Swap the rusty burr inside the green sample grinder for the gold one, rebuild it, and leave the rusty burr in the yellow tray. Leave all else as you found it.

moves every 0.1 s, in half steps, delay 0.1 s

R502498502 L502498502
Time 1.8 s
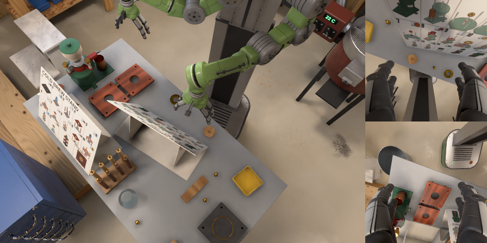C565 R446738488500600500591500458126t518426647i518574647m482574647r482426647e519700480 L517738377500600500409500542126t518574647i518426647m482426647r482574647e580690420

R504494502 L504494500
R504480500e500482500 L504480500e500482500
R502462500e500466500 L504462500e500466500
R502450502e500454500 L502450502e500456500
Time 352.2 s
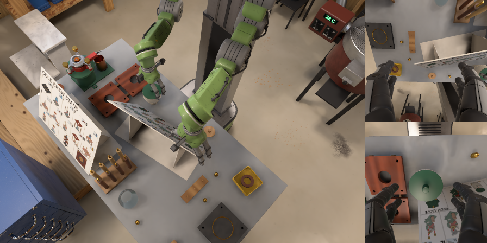C565 R469762421500600500571500429111t519436647i518564647m482564646r482436647e493713494 L512719334500600500430500572126t518574647i518426647m482426647r482574647e547677399

R504538502r500504500
R504550502
R502554502t500502501i500496501m500494501r500505501
R500546502t500510501i500484501m500482501r500517501
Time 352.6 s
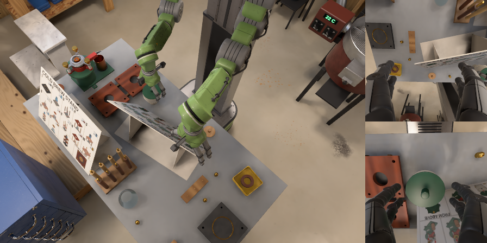C565 R470769422500600501571501429103t519441647i518560647m482559646r482440647e493714494 L512719334500600500430500572126t518574647i518426647m482426647r482574647e547677399

R500532502t500499500i500499500m500498501r500502500
R502516504t500508500i500487500m500489501r500513500
Rt500494499i500508499m500510499r500491499
R500500502i500506499m500508499
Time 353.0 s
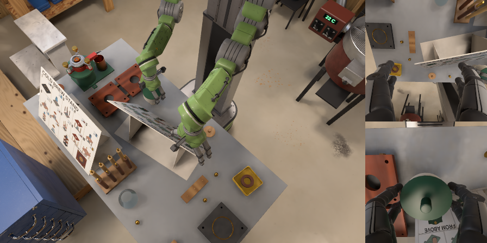C565 R470777422500600501571500429088t519446647i518551648m482549648r482450648e493715495 L512719334500600500430500572126t518574647i518426647m482426647r482574647e547677399

Rt500499499i500501499m500501499r500497499
Rt500508499i500491499m500490499r500498499
Rt500515500m500489500r500499500
Rt500514500i500489500m500489500
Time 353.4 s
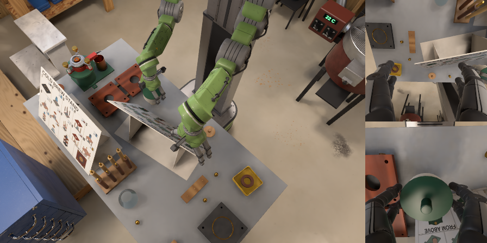C565 R470777422500600500571500429086t519448646i518550647m482549647r482445647e493715495 L512719334500600500430500572126t518574647i518426647m482426647r482574647e547677399

Rt500501500i500488500m500501500
R502498502t500499500i500492500m500492500r500508500
Rt500510500i500480498m500479498r500523500
Rt500523498i500470495m500466494r500536497
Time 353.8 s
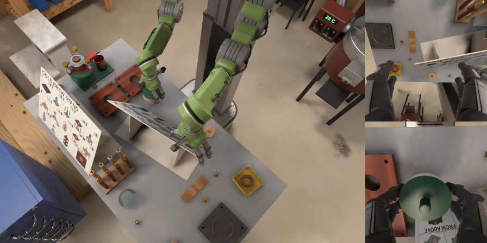C565 R470777422500600500571500429079t519449647i518545647m482546647r482444647e493715495 L512719334500600500430500572126t518574647i518426647m482426647r482574647e547677399

Rt500526497i500469493m500468493r500534496
Ri500469494
hold
Rt499524498m500468493
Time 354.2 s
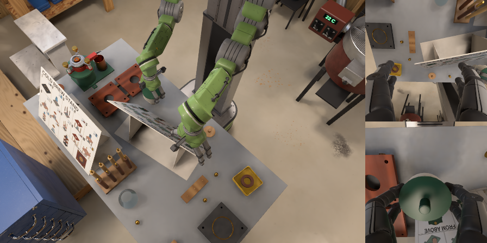C565 R470777422500600500571500429076t519451646i518543647m482543647r482450647e493715495 L512719334500600500430500572126t518574647i518426647m482426647r482574647e547677399

Rr500531497
R500494502
R500474502
R498450504
R479430510
R456420518
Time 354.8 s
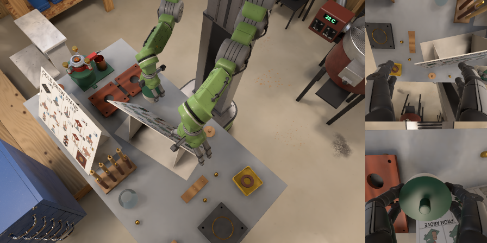C565 R470772422500600500571500429076t519451646i518543647m482543647r482451647e493714495 L512719334500600500430500572126t518574647i518426647m482426647r482574647e547677399

R433428527
R414440533
R406448537
R404448536
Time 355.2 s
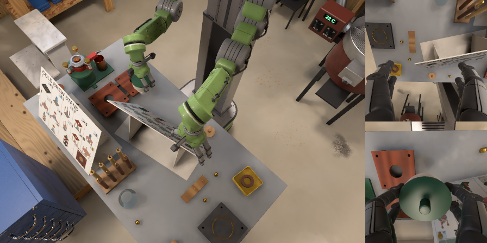C565 R454755428500600500571499429076t519451646i518543647m482543647r482451647e490710493 L512719334500600500430500572126t518574647i518426647m482426647r482574647e547677399

R406446537
R408446539
R406446539
R406448539
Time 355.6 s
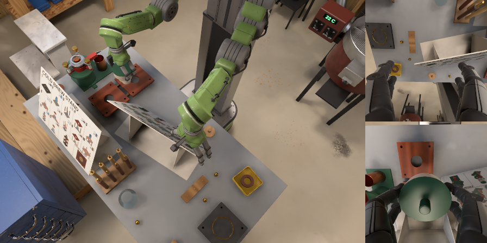C565 R434744435501600500571499429076t519451646i518543647m482543647r482451647e482704489 L512719334500600500430500572126t518574647i518426647m482426647r482574647e547677399

R406446537
R406446537
R406452537
R404458538500502502500
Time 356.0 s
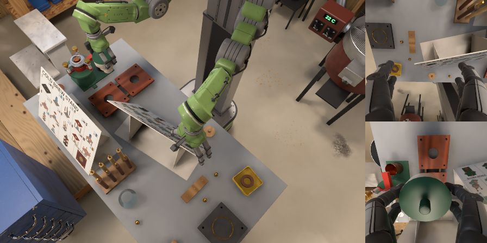C565 R413733443501600500571499429076t519451646i518543647m482543647r482451647e470695485 L512719334500600500430500572126t518574647i518426647m482426647r482574647e547677399

R401466540
R399476540
R401486540
R408492537
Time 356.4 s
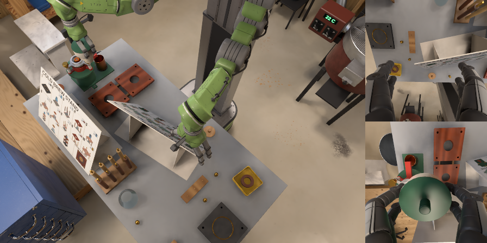C565 R392727451501600500570499429076t519451646i518543647m482543647r482451647e455689483 L512719334500600500430500572126t518574647i518426647m482426647r482574647e547677400

R433506527
R460516516
R485520509
R498516502
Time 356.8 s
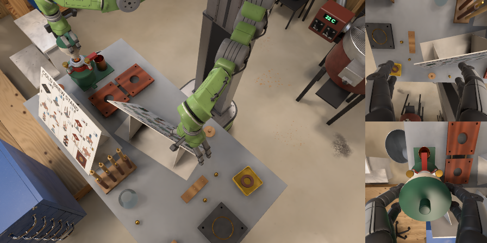C565 R379730456501600500570499429076t519451646i518543647m482543647r482451647e447688484 L512719334500600500430500572126t518574647i518426647m482426647r482574647e547677400

R504510500
R504502500
Re504466500
hold
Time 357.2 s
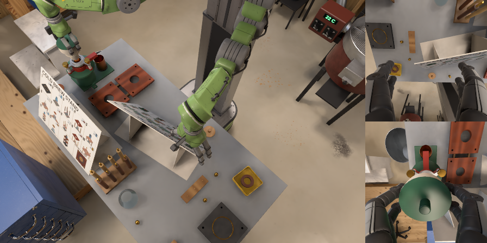C565 R379732456500600500570500429076t519451646i518543647m482543647r482451647e448689484 L512719334500600500430500572126t518574647i518426647m482426647r482574647e547677400

hold
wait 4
R504496500
Re504464498
hold
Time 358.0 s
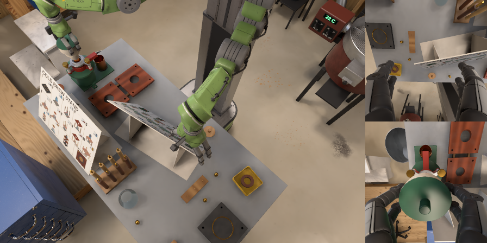C565 R379732456500600500570500429076t519451646i518543647m482543647r482451647e448689484 L512719334500600500430500572126t518574647i518426647m482426647r482574647e547677400

hold
R506504497506500505500
R511510493511500509500
R513512491513500511500
R513512493511500511500
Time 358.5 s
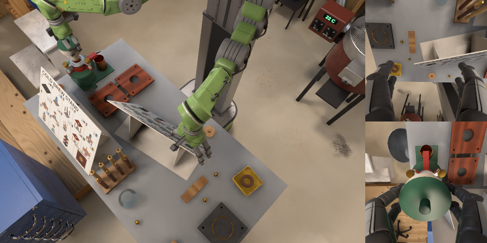C565 R380733455496600505570506429076t519451646i518543647m482543647r482451647e451692482 L512719334500600500430500572126t518574647i518426647m482426647r482574647e547677400

R508510497
R504508498502500502500
R502502498
R506500497
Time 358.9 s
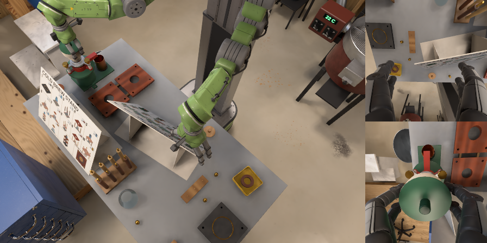C565 R381735454492599509570512429076t519451646i518543647m482543647r482451647e453693482 L512719334500600500430500572126t518574647i518426647m482426647r482574647e547677400

R508498497
R506498497
R502498500494500495500
R497498506489500491500
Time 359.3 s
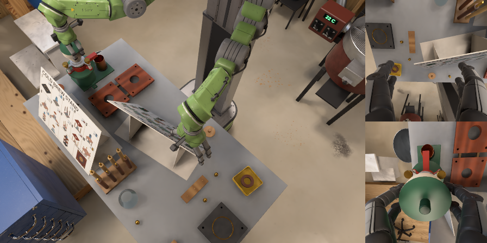C565 R381736453491599509570513429076t519451646i518543647m482543647r482450647e453694481 L512719334500600500430500572126t518574647i518426647m482426647r482574647e547677400

R495500510487500487500
R493500509487500487500
R495500508
R499504506
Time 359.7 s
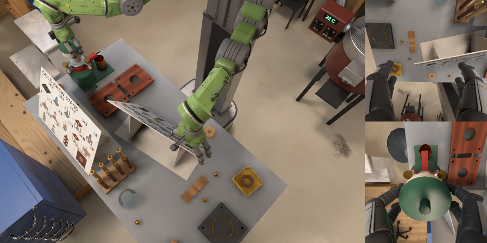C565 R380736455499600502570502429076t519451646i518543647m482543647r482450647e450692483 L512719334500600500430500572126t518574647i518426647m482426647r482574647e547677400

R502508502498500500500
R502510502
R502506502
hold
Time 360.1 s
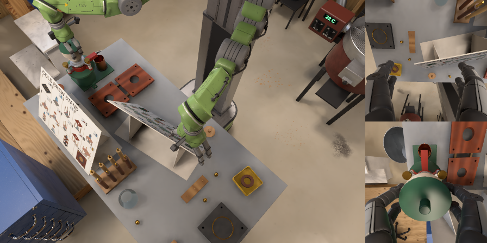C565 R379738455500600500570500429076t519451646i518543647m482543647r482451647e449693484 L512719334500600500430500572126t518574647i518426647m482426647r482574647e547677400

hold
Rt500512500i500484498m500483498r500516500
Rt500499500i500500501m500500501r500500501
Ri500501500m500501500r500499500
Rt500498500i500501500m500501500r500499500
Rt500498500i500501500m500501500r500498500
Rt500498500i500502500m500502500r500498500
Rt500493500i500512500m500512500r500491500
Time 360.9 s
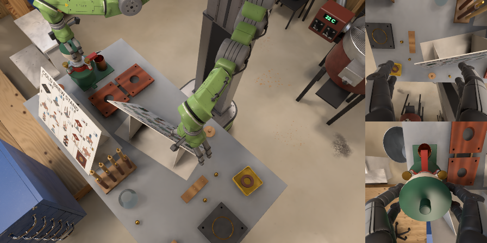C565 R379738455500600500570500429082t519448646i518546647m482546647r482448647e449693484 L512719334500600500430500572126t518574647i518426647m482426647r482574647e547677400

Rt500492500i500515499m500515499r500489499
Ri500512499m500512499r500492499
Rr500498499
R502478500i500501500r500501500
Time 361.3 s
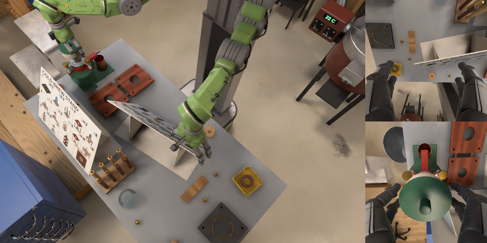C565 R379738455500600500570500429103t519440646i518560646m482559646r482438647e449693484 L512719334500600500430500572126t518574647i518426647m482426647r482574647e547677400

R504454500t499500500
R516432506r500501500
R533420513t500499500i500501500r500500499
R558432524t500494500i500506500m500506500r500494500
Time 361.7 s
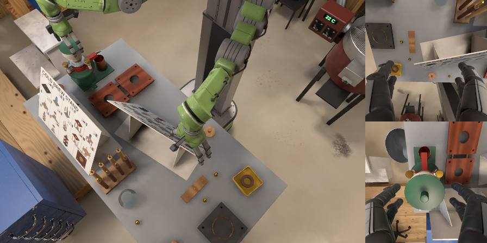C565 R382726456500600500570500429104t518440646i518560646m482560646r482440647e451688484 L512719334500600500430500572126t518574647i518426647m482426647r482574647e547677400

R579458532t500490500i500510500m500511500r500490500
R577478532i500509500
R560484526
R540492518
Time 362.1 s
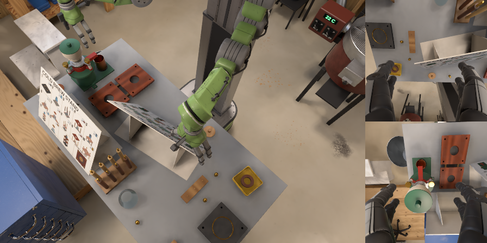C565 R396719462499600499570500429123t518430646i518570646m482570646r482430646e461686489 L512719334500600500430500572126t518574647i518426647m482426647r482574647e547677400

R525496511
R514498505
hold
hold
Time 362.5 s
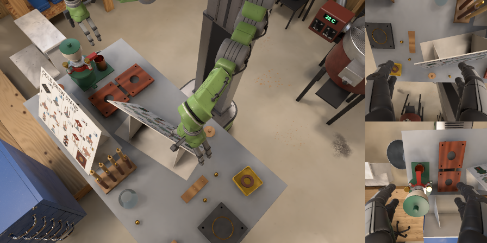C565 R400718464500600500570500429125t518430646i518570646m482571646r482430646e467684491 L512719334500600500430500572126t518574647i518426647m482426647r482574647e547677399

hold
hold
hold
hold
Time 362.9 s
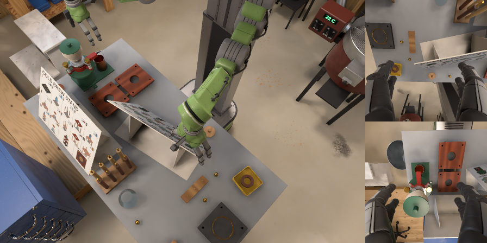C565 R400718464500600500570500429125t518430646i518570646m482571646r482430646e467683491 L512719334500600500430500572126t518574647i518426647m482426647r482574647e547677400

hold
hold
R502500502
R502500502
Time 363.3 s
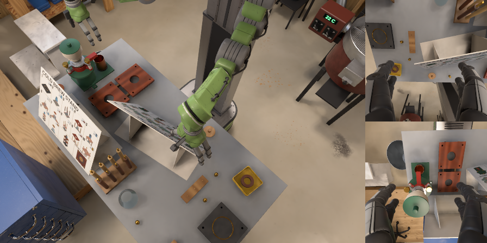C565 R400718464500600500570500429125t518430646i518570646m482571646r482430646e467683491 L512719334500600500430500572126t518574647i518426647m482426647r482574647e547677399

hold
hold
hold
hold
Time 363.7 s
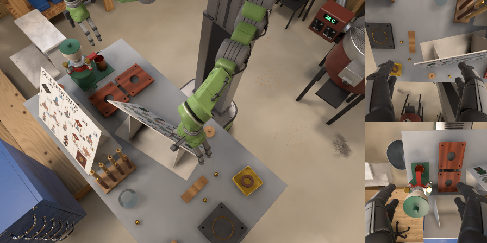C565 R400718464500600500570500429125t518430646i518570646m482571646r482430646e467684491 L512719334500600500430500572126t518574647i518426647m482426647r482574647e547677399

done
